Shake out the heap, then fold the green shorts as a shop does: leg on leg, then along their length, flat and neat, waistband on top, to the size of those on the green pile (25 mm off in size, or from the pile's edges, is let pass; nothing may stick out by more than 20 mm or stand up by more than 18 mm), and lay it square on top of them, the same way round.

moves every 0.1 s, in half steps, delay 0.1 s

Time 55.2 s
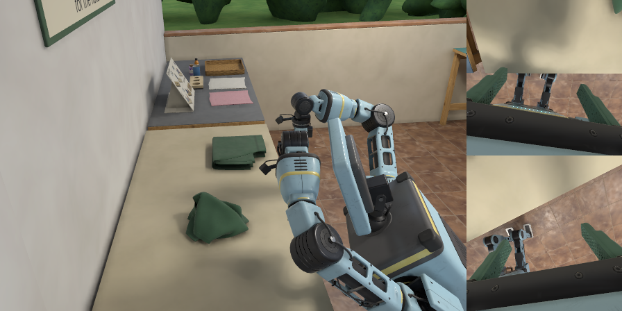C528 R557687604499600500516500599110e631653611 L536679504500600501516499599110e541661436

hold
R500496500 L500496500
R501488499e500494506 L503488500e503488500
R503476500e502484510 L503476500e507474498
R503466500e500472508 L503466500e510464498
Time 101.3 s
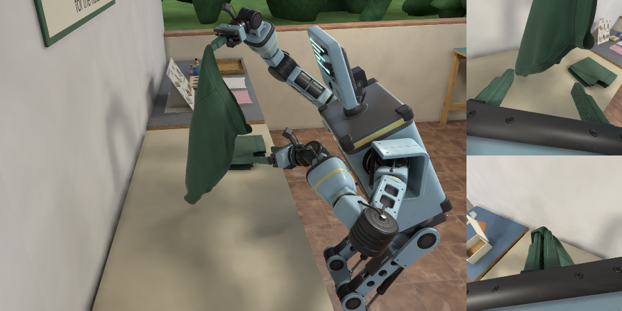C528 R474580604434534434429500571003e546618678 L517661559429529564567501574090e580664453

hold
hold
hold
hold
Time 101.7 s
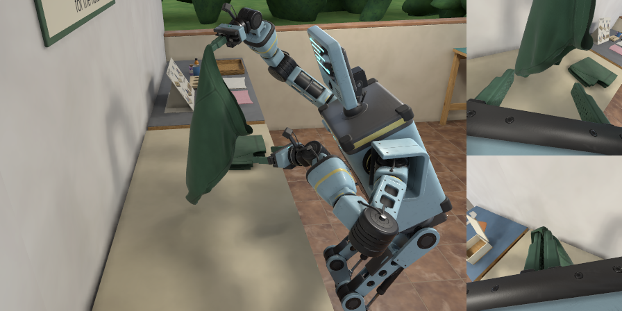C528 R474580604434534434429500571003e546618678 L517661559429529564567501574090e580664453

hold
hold
hold
hold
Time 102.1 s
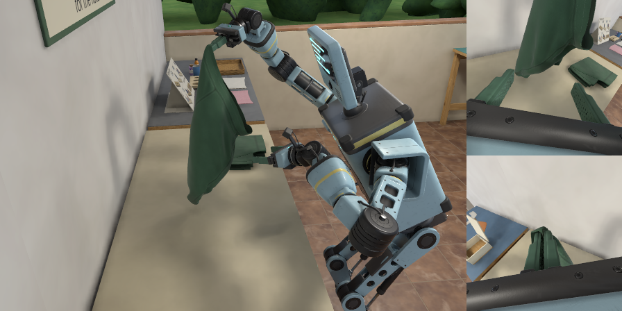C528 R474580604434534434429500571003e546618678 L517661559429529564567501574090e580664453

hold
hold
hold
hold
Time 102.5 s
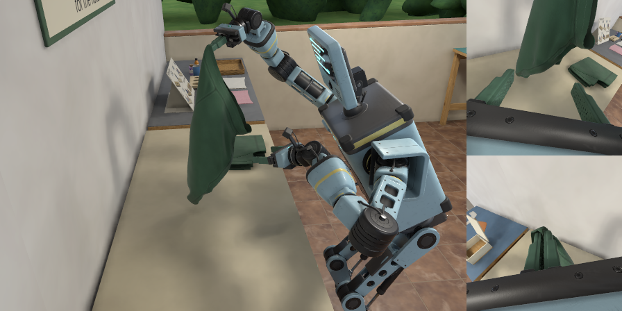C528 R474580604434534434429500571003e546618678 L517661559429529564567501574090e580664453

hold
hold
hold
hold
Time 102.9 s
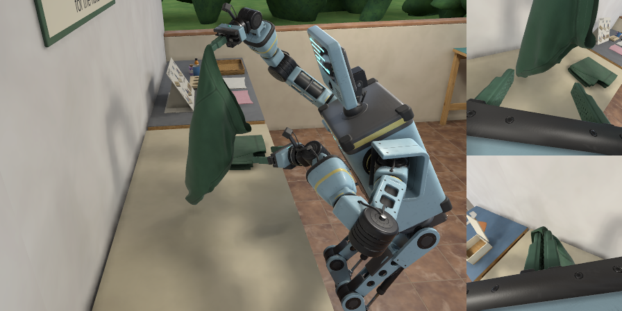C528 R474580604434534434429500571003e546618678 L517661559429529564567501574090e580664453

hold
hold
hold
hold
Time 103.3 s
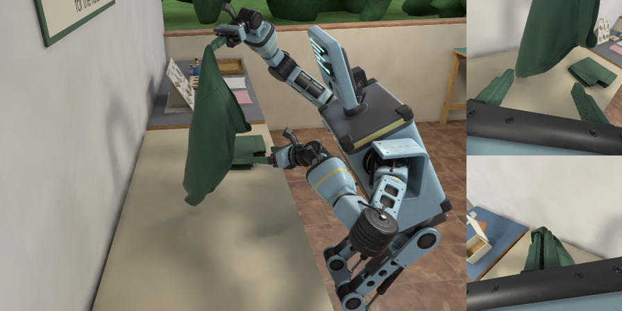C528 R474580604434534434429500571003e546618678 L517661559429529564567501574090e580664453

hold
hold
hold
hold
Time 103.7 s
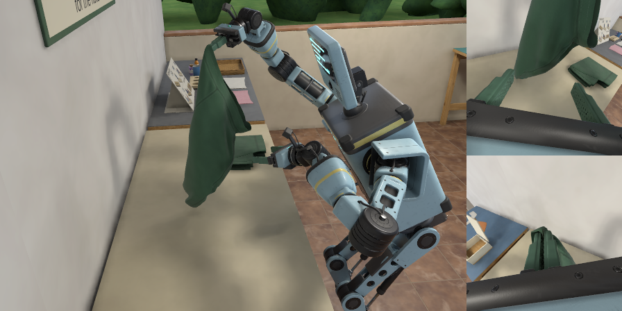C528 R474580604434534434429500571003e546618678 L517661559429529564567501574090e580664453

hold
hold
hold
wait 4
L497492524500500500494
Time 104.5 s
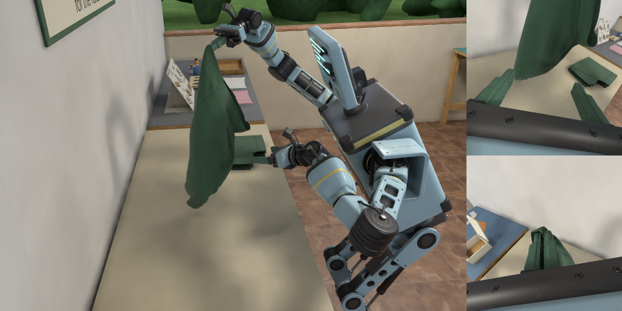C528 R474580604434534434429500571003e546618678 L517661559429529564567501574090e580664453

L493486548501498501488
L489484558501496501500
L489484558500494500494
L490484557500494500500
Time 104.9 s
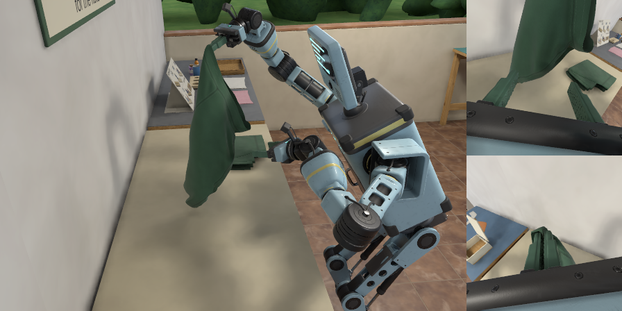C528 R474580604434534434429500571003e546618678 L516658568428528564567501575078e569663460

L490484554501496501494
L490484554501496501500
L493486554501494501494
L497486547501490501500
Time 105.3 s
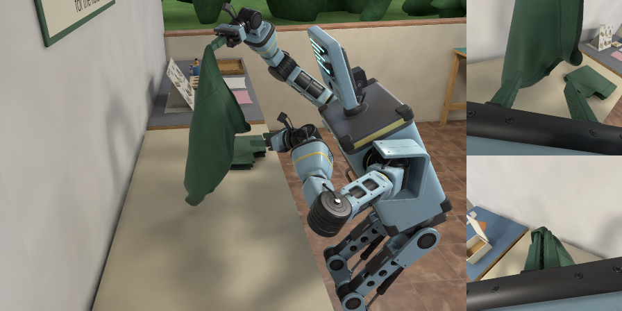C528 R474580604434534434429500571003e546618678 L513655580426528561564500577066e554661473

L504486539501486501495e459474561
L507488534500482500500
L507490534500482500494
L505490535501482501500
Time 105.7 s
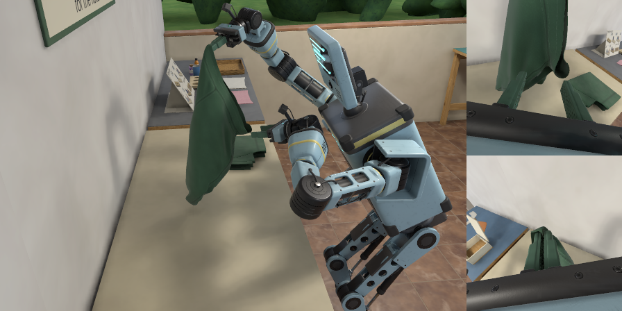C528 R475580604434534434429500571003e546618679 L514652590420527553555500583055e545656487

L505488535501482501495
L507488534500482500500
L508488532499482501500
L505494521
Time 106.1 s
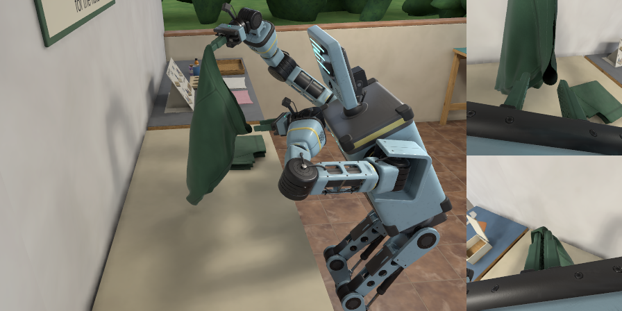C528 R474580604434534434429500571003e546618679 L515650597413526542543500590044e538651503

hold
hold
hold
hold
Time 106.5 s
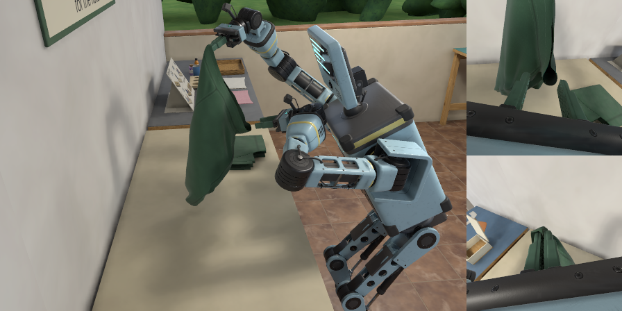C528 R474580604434534434429500571003e546618679 L515649600411526538539501592044e537649508

hold
hold
hold
hold
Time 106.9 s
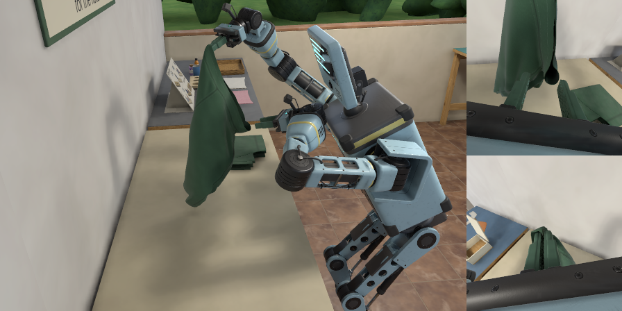C528 R474580604434534434429500571003e546618679 L515649600411526538539501592044e537649508

hold
hold
hold
hold
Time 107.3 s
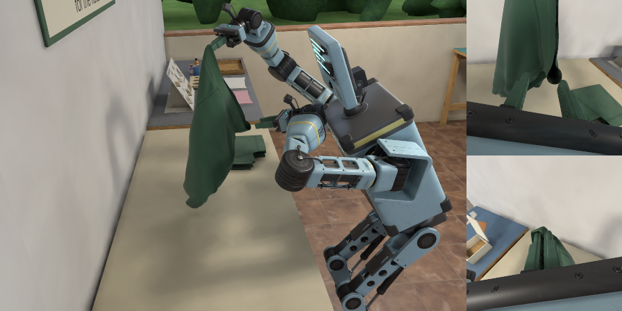C528 R474580604434534434429500571003e546618679 L515649600411526538539501592044e537649508

hold
hold
hold
hold
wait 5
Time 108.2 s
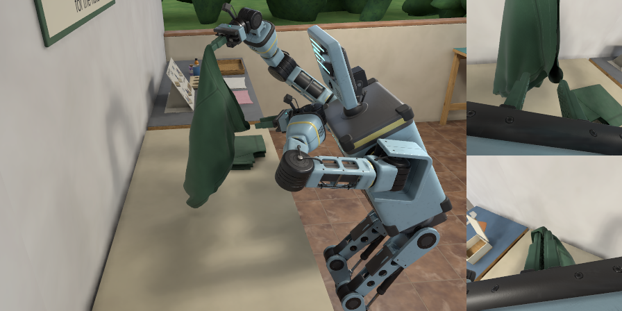C528 R474580604434534434429500571003e546618679 L515649600411526538539501592044e537649508

hold
hold
hold
hold
